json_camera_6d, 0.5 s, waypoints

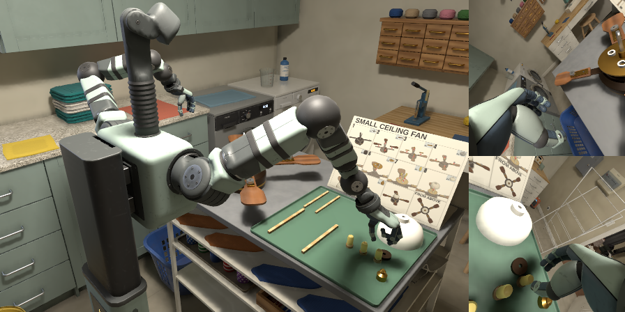R 415 233 990, 2 91 42, 96 10 -26, 28, tips 12 19 104, 20 59 105, 5 59 105, -8 34 55. L -193 -179 1422, 2 91 42, -59 35 -73, 48, tips 13 -9 104, 17 -70 106, 4 -70 105, -10 -71 103. Base. Camera 712, -1 -91 -42
{"right": {"position": [0.415, 0.233, 0.990], "rotation": [0.278, -0.408, 0.870, 0.960, 0.103, -0.259], "gripper": 0.028, "thumb": [0.012, 0.019, 0.104], "index": [0.020, 0.059, 0.105], "middle": [0.005, 0.059, 0.105], "ring": [-0.008, 0.034, 0.055]}, "left": {"position": [-0.193, -0.179, 1.422], "rotation": [0.809, 0.236, -0.538, -0.587, 0.348, -0.731], "gripper": 0.048, "thumb": [0.013, -0.009, 0.104], "index": [0.017, -0.070, 0.106], "middle": [0.004, -0.070, 0.105], "ring": [-0.010, -0.071, 0.103]}, "base": [0.000, 0.000, 0.000]}

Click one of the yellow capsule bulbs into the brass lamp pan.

{"right": {"position": [0.415, 0.278, 1.006], "rotation": [0.278, -0.409, 0.869, 0.960, 0.103, -0.259], "gripper": 0.028, "thumb": [0.012, 0.018, 0.104], "index": [0.019, 0.059, 0.105], "middle": [0.005, 0.060, 0.105], "ring": [-0.008, 0.034, 0.056]}, "left": {"position": [-0.193, -0.179, 1.422], "rotation": [0.809, 0.235, -0.539, -0.588, 0.349, -0.730], "gripper": 0.048, "thumb": [0.013, -0.009, 0.104], "index": [0.018, -0.070, 0.105], "middle": [0.003, -0.070, 0.106], "ring": [-0.010, -0.071, 0.103]}, "base": [0.000, 0.000, 0.000]}
